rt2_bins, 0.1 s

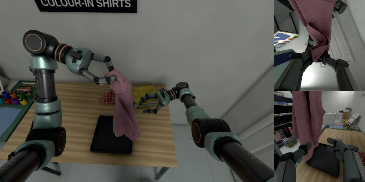R 533 -38 1114, -33 92 -21, 94 34 1, 40, tips 0 -29 145, 12 28 147, -12 28 147. L 448 76 1420, -25 -91 -33, 84 -37 40, 0, tips 0 2 141, 12 -5 145, -12 -7 145. Base. Head 0 49. Camera 135 1 1703, 66 0 -75, 0 -100 0

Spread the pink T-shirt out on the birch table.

0 128 128 128 128 128 128 174 128 128 128 128 128 128 128 128 128 128 128 128 128 128 128 255 128 128 128 128 128 128 128 128 128 128 128 128 128 128
